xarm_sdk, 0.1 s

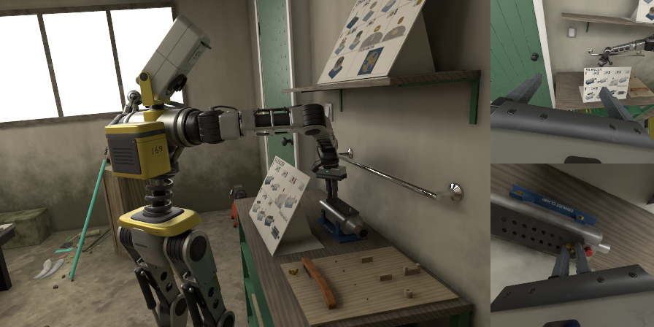R 480 -449 125, 4 -3 -100, 25 97 -2, 12. L 403 257 519, 51 -80 -30, -86 -49 -14, 110. Base. Camera -710 -820 552, 82 53 -21, 53 -84 -9
right.set_servo_cartesian([479.6, -449.5, 125.2, -178.6, 2.7, 165.4])
right.set_gripper_position(95)
left.set_servo_cartesian([402.6, 256.8, 518.7, -154.7, -70.5, -84.2])
left.set_gripper_position(850)
base.move(0.0, 0.0, 0.0)

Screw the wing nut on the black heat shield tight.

right.set_servo_cartesian([480.1, -450.4, 125.2, -179.7, 2.9, 142.9])
right.set_gripper_position(0)
left.set_servo_cartesian([402.6, 256.6, 518.7, -154.7, -70.5, -84.2])
